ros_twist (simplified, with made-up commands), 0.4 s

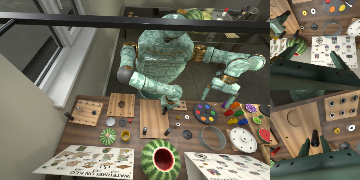R 433 34 110, 0 0 -100, -4 100 0, 35. L 473 249 309, 48 -16 -86, 34 94 1, 110. Base. Camera 810 -176 877, -56 -2 -83, -5 100 1

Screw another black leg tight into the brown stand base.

right_twist: {linear: {x: 0.000, y: 0.001, z: 0.002}, angular: {x: 0.00, y: 0.00, z: 0.05}}
right_gripper: {position: 0.014}
left_twist: {linear: {x: 0.000, y: 0.000, z: 0.000}, angular: {x: 0.00, y: 0.00, z: 0.00}}
left_gripper: {position: 0.110}
cmd_vel: {linear: {x: 0.000, y: 0.000}, angular: {z: 0.000}}
